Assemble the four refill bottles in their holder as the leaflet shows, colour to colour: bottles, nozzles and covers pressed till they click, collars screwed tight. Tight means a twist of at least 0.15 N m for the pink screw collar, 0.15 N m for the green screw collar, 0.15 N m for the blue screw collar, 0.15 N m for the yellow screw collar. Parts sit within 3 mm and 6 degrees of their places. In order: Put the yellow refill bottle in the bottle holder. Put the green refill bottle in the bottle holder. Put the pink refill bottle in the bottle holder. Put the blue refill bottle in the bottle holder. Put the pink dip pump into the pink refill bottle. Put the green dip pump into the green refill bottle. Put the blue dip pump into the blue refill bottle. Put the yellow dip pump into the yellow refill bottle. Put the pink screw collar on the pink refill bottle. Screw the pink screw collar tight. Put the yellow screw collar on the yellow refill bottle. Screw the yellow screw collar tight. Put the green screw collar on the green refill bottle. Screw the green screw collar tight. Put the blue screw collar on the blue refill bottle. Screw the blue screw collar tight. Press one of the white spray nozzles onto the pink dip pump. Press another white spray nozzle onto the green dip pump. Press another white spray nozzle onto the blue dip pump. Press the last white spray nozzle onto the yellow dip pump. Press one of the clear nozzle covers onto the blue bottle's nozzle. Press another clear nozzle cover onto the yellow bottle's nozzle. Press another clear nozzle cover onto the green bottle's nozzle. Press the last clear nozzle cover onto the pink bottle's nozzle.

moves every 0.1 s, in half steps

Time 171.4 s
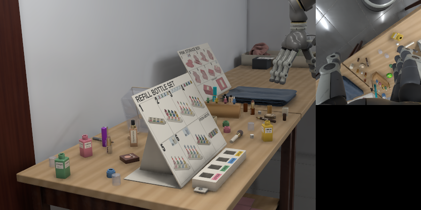C513 R628580679500600500408500460152t500408676i530590678m500590678r470590678e648483586

hold
Ri500503499r500503499
Ri500513494r500513494
Ri500520490r500520490
Ri500527483r500527483
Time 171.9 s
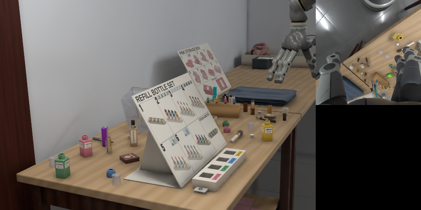C513 R628580679500600500408500460152t500408676i530606671m500590678r470606671e648483586

Ri500521485r500521485
Ri500514489r500514489
Ri500507494r500507494
hold
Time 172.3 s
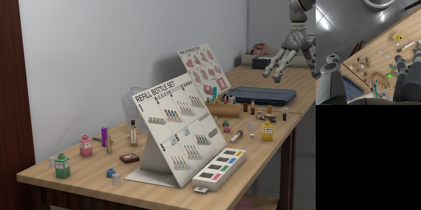C513 R628580679500600500408500460152t500407676i530624657m500590678r470624657e648483586

hold
R500494500
R500482500e500482500
R500466500e500464500
R500454500e500456500
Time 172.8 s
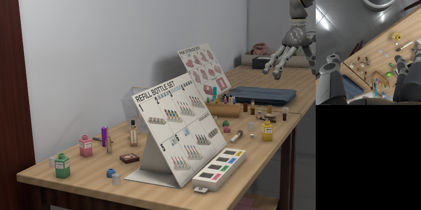C513 R628575679500600500408500460152t500407676i530624657m500590678r470624657e648479586

R500448500e501456498
R500452500e501458498
R500458500e500460500
R500460500e500460500
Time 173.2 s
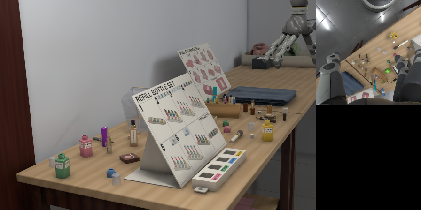C513 R628564679500600500408500460152t500407676i530624657m500590678r470624657e648470586

R500464500e499460502
R500476500e498464503
hold
hold
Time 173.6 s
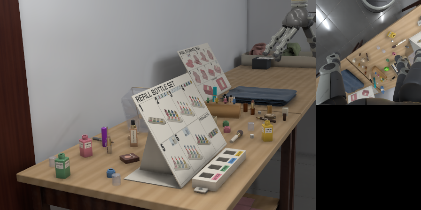C513 R628559679500600500408500460152t500407676i530625657m500590678r470625657e647463586

hold
hold
hold
R497496498500512500500t500506500m500494500
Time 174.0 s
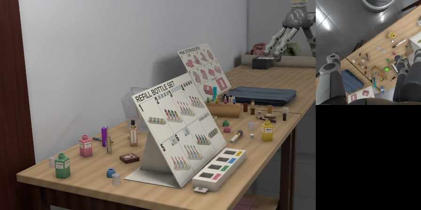C513 R628559679500600500408500460152t500407676i530625657m500590678r470625657e648463586

R494494494500526500500t500512500m500488500
R485496486500540500500t500511500m500489500
R473504479499552502500t500510499m500490499
R467514477499556502500t500508499m500490499
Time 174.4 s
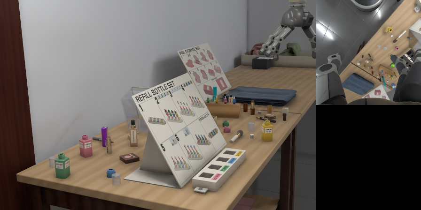C513 R625559676500600500401500489133t500420676i530625657m500576678r470625657e646462584

R465520476500554500500t500507500m500489500
R463524472500554500500t500506500m500488500
R462528470500556500500t500507500m500488500
R462532470502556501500t500507500m500488500
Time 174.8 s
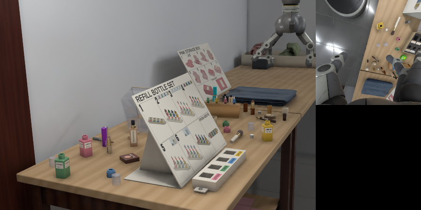C513 R617565670500600500405500532110t500428676i530625657m500562678r470625657e642461581

R460536470502554501500t500508499m500488500
R460540470499554502500t500508499m500488500
R460546470499556502500t500509500m500488500
R464552471502556501500t500509500m500488500
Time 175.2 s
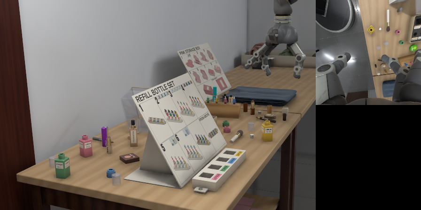C513 R608574664499600500428499569087t500437676i530625657m500547678r470625657e638461579

R462554470502556501500t500510500m500488500
R463560472502554501500t500510500m500495500
R466566474500552500500t500510500m500495500
R470570476500550500500t500512500
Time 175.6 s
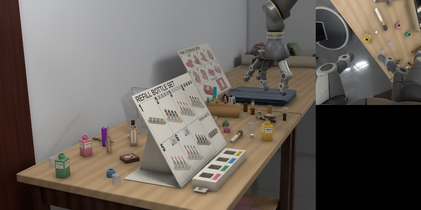C513 R600588657500600501462499593067t500448676i530625657m500538678r470625657e631464580

R475570480502546501500t500512500
R481568486502538501500t500507500m500499500
R489562491502528501500t500509498i500497503m500483496r500497503
R496550495502520501500t500503500i500501500m500499500r500501500
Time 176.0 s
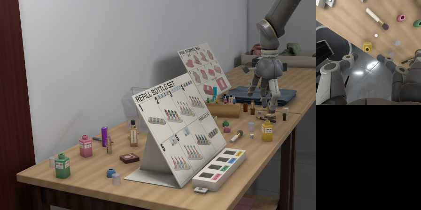C513 R595603654500600502492498600050t500459676i530624657m500532677r470624657e623469584

R498536496502514501500t500508499i500499501m500492498r500499501
R498520499t500502501i500501499m500508502r500501499
hold
Ri500503497r500503497
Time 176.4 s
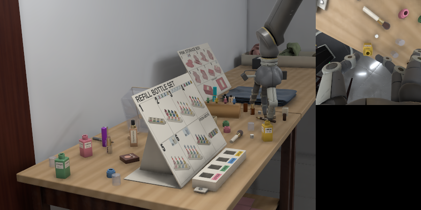C513 R595608654500600503498497600046t500463676i530622659m500532678r470622659e621471585

Rt500499500m500503500
R500502500
R500518500500498500500
R500536500500496500500t500501500i500503497m500499500r500503497
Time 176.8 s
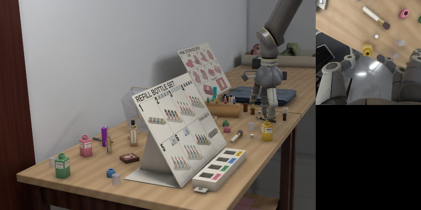C513 R595609654500600503498497600050t500462676i530622659m500535678r470622659e620471586

R500546500500494500500t500505499i500501499m500492498r500501499
R501546498t500503500i500503497m500497500r500503497
R501534498500498500500t500505500m500496500
R500520500t500504500m500497501
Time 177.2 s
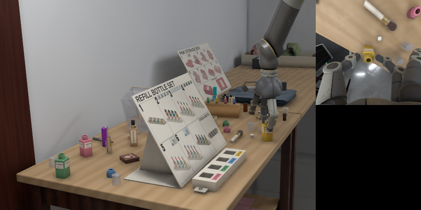C513 R595619653500600502494498600042t500466676i530621660m500531678r470621660e618476591

R499510502t500504500
Rt500504500m500496500
Rt500504500m500495500
R501500498t500504500m500495500
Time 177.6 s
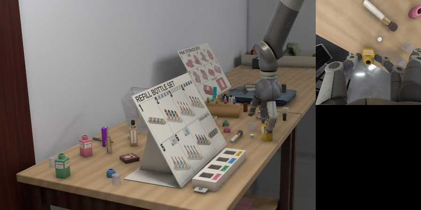C513 R595620654500600503494497600033t500470676i530621660m500526678r470621660e618476592

Rt500501500m500499500
Rt500509497i500502498m500485495r500502498
R500498500500502500500t500520493i500498501m500469487r500498501
R498480499500512500500t500527488i500495504m500459479r500495504
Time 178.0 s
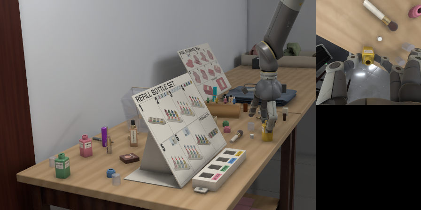C513 R595620654500600503496497600028t500472675i530617663m500523677r470617663e618476591

R492458495500526500500t500527489i500493505m500461480r500493505
R476450482500546500500t500528489i500495504m500460480r500495504
R461452471500564500500t500527489i500497502r500497502
R451460462500570500500
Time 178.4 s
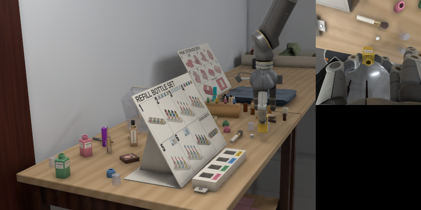C513 R589609649501600503535497593027t500473675i530608670m500523677r470608670e615472582

R444468453498572499500
R441476447498574499500i500501499r500501499e457498440
R438482445500572500500
R438486438500572500500
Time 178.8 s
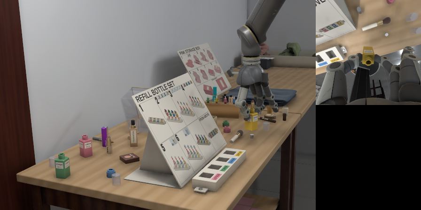C513 R575604637502600502580498560027t500473675i530604673m500523677r470604673e607471569

R438490433500572500500
R438496429500572500500
R440502422498572499500
R442508419498572499500
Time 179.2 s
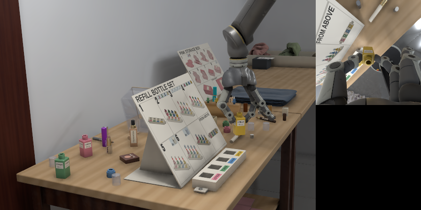C513 R562604620503600500600497508027t500473675i530603673m500523677r470603673e599472555

R445512418500572500500
R455520425500566500500
R466526437500558500500
R481528462500542500500
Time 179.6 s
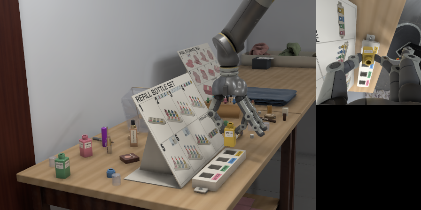C513 R553609605503600499592497461027t500473675i530603673m500523677r470603673e593476542

R492522483500524500500
R499512494499512502500
hold
hold
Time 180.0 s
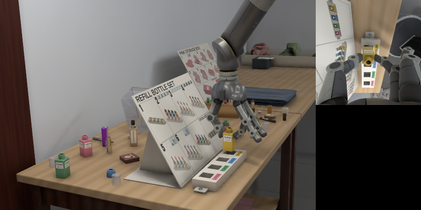C513 R552611603502600499588498453027t500473675i530603673m500523677r470603673e590478540

hold
R500500500
R501502498
R503504499499500497500
R503508499
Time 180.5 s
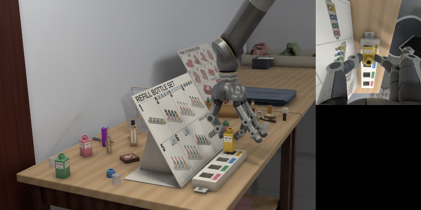C513 R552612603503600498588496453027t500473675i530603673m500523677r470603673e590479540

R500510500500500500500
R500510500
R500510500
R500512500
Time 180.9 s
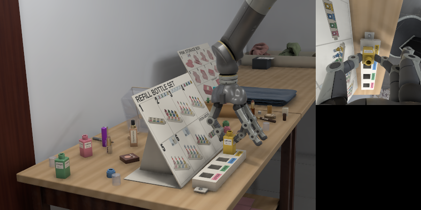C513 R552614603503600498588497453027t500473675i530603673m500524677r470603673e589480541

R500510500
R500510500
R500510500
R500512500
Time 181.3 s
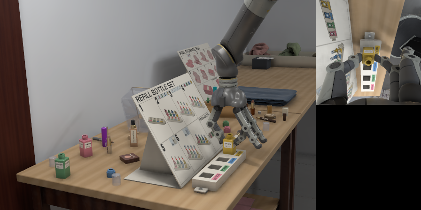C513 R552617603503600498588497453027t500473675i530603673m500524677r470603673e588481541

R502512501
R502510501
R500510500
R500510500
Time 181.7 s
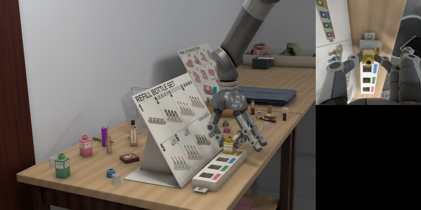C513 R552619603503600498588497453027t500473675i530603673m500524677r470603673e586482542

R500510500
R500514500
R501518498
R501522498
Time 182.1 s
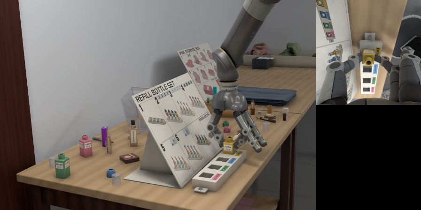C513 R552619603502600498588497453027t500474674i530603673m500524677r470603673e586483542

R501526498
R501530498
R501532498
hold
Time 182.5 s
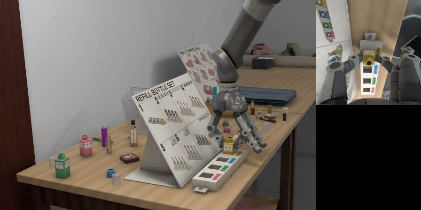C513 R552620603502600499588497453027t500475674i530603673m500525676r470603673e586483542

R500502500
hold
hold
hold
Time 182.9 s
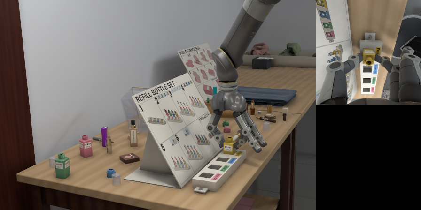C513 R552620603503600498588497453027t500475674i530603673m500525677r470603673e586483542

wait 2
R503502499t500514495i500503498m500475491r500503498
R503498499t500501500i500501500m500497500r500501500
Rt500499500m500501500
Rt500498500m500502500
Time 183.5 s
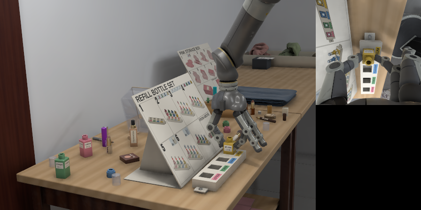C513 R552619603503600498588497453030t500472675i530603674m500526677r470603674e586483542

Rt500498500i500500501m500503500r500500501
R500500500t500493500i500505497m500507500r500505497
Rt500491500i500513491m500508500r500512491
Rt500493501i500513491r500513491
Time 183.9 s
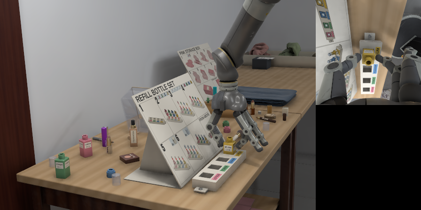C513 R552619603503600498588497453043t500466675i530608670m500532677r470607671e586483542

Ri500508494r500509494
R500496500i500506496m500501501r500513489
R500476500i500507494r500509492
R500452500500498500500i500507494r500508493
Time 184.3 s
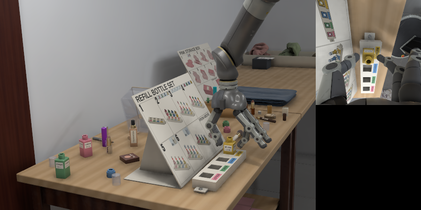C513 R552617603503600498588497453050t500463676i530619662m500535678r470620661e587481541

R501426503500486500500
R498408503500472500500i500505496
R495400508500458500500i500505496r500501499
R492402514500446500500i500503497
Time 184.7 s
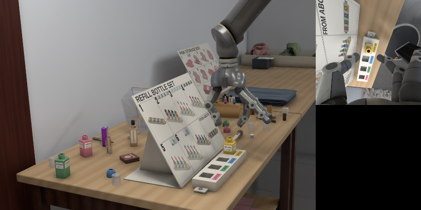C513 R552598604502600499596498472049t500463676i530623658m500535678r470624657e598472540

R487408520499438497500
R482412524499432497500i500502498
R481420526500430500500
R482428529500430500500i500504496
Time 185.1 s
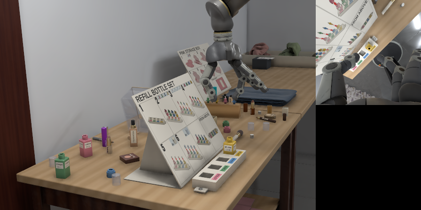C513 R548578609503600501597497523049t500463676i530622659m500535678r470624657e607465544

R482436529500430500500
R480444528500432500500
R481448526498432499500i500504496
R482452529498432499500
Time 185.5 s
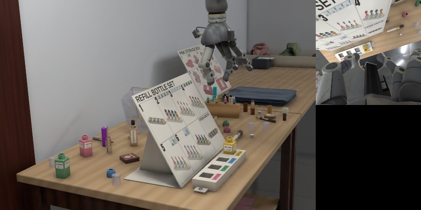C513 R544565615503600502572497570049t500463676i530622660m500535678r470624657e610464550

R482456529499430502500
R480460528499430502500
R481464526500432500500
R483470527500432500500
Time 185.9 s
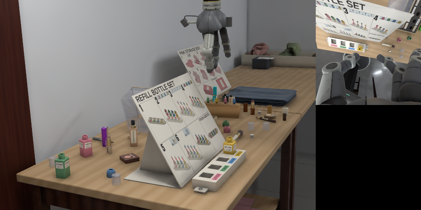C513 R540556622501600503525497597049t500463676i530622660m500535678r470624657e611464556

R483474527500430500500
R484478525500432500500
R487486520500438500500
R490494515499444502500
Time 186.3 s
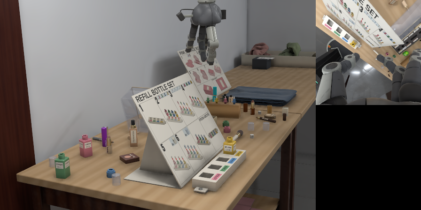C513 R536551627500600503474497596049t500463676i530622660m500535678r470624657e610466561

R494500510499454502500
R497504505500466500500
R499504502500482500500
hold
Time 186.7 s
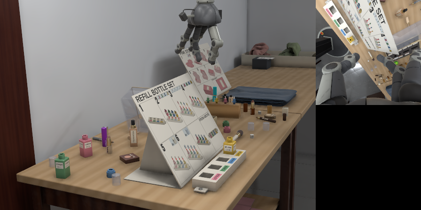C513 R535551628499600502449498586049t500463676i530622660m500535678r470624657e610467564

R502500501
hold
B501500501
B505500507
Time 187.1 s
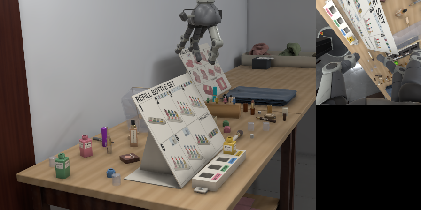C513 R535551629499600502449498586049t500463676i530622660m500535678r470624657e610467564

B512500518
B522501530
R497502501 B531501542
R497502500 B538502551
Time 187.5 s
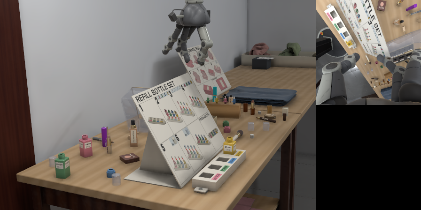C513 R525551626498600502443497582049t500463676i530622660m500535678r470624657e603467567

R498502499 B543502560
B548503566
B551503571
B554504574
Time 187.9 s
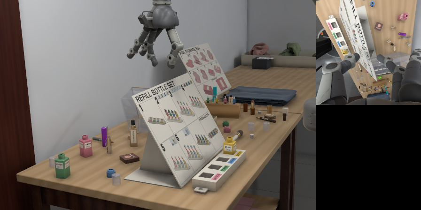C513 R495551612498600501427498568049t500463676i530622660m500535678r470624657e586467572

R500500500 B553504573
B552504571
B549503566
B544503559
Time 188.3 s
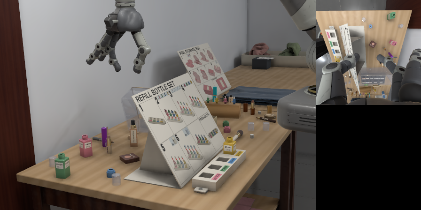C513 R469551592498600501413498550049t500463676i530622660m500535678r470624657e566467573

B538502552
R502498499 B531502542
B523501532
B514501519
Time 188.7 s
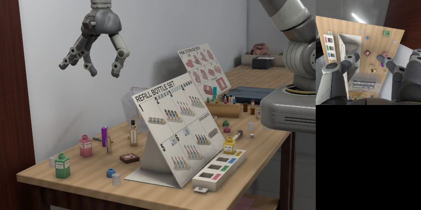C513 R454552578498600501407498537049t500463676i530622660m500535678r470624657e554467572

R503498503 B506501508
R503498503
hold
hold
